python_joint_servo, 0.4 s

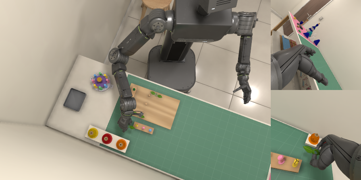R joints 28 45 -23 93 30 -70 57, 591 -350 90, 13 21 -97, 85 -53 -1, 7, tips 14 25 90, 15 52 91, 5 37 58, -8 35 52, -18 33 47. L joints -40 29 9 108 25 22 101, 382 333 77, 77 -64 10, -64 -76 8, 81, tips 13 10 103, 18 -89 104, 3 -89 105, -11 -90 102, -24 -88 86. Torso joints 720. Base. Camera 647 -285 1384, -21 -2 -98, -4 100 -2
right.servo_j([0.484, 0.782, -0.399, 1.628, 0.519, -1.217, 0.996])
right.gripper.move(0.007)
right.move_thumb(0.014, 0.025, 0.090)
right.move_index(0.015, 0.052, 0.091)
right.move_middle(0.005, 0.037, 0.058)
right.move_ring(-0.008, 0.035, 0.052)
right.move_little(-0.018, 0.033, 0.047)
left.servo_j([-0.702, 0.498, 0.158, 1.893, 0.441, 0.384, 1.761])
left.gripper.move(0.081)
left.move_thumb(0.013, 0.010, 0.103)
left.move_index(0.018, -0.089, 0.104)
left.move_middle(0.003, -0.089, 0.105)
left.move_ring(-0.011, -0.090, 0.102)
left.move_little(-0.024, -0.088, 0.086)
torso.move(0.720)
base.move(0.000, 0.000, 0.000)

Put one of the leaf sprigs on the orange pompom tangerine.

right.servo_j([0.699, 0.592, -0.445, 1.321, 0.255, -1.325, 1.213])
right.gripper.move(0.005)
right.move_thumb(0.014, 0.026, 0.089)
right.move_index(0.015, 0.050, 0.090)
right.move_middle(0.005, 0.037, 0.059)
left.servo_j([-0.703, 0.499, 0.158, 1.893, 0.441, 0.386, 1.762])
